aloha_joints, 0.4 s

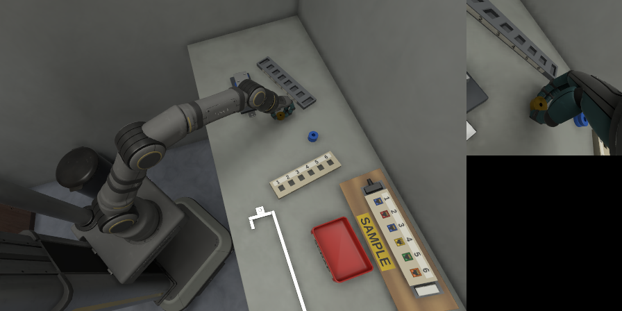R joints 17 35 5 74 -16 35 21, 629 -150 817, 0 0 -100, 91 -43 0, 23, tips 13 21 104, 18 56 105, 4 56 105. Torso joints 359. Base. Camera 211 -415 1536, 25 36 -90, 66 -75 -12
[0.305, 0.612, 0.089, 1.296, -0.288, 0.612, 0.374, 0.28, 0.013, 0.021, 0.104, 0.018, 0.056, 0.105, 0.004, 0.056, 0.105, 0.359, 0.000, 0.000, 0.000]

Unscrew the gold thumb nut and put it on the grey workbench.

[0.305, 0.612, 0.089, 1.296, -0.287, 0.613, 0.373, 0.38, 0.013, 0.016, 0.104, 0.018, 0.062, 0.105, 0.004, 0.062, 0.105, 0.359, 0.000, 0.000, 0.000]
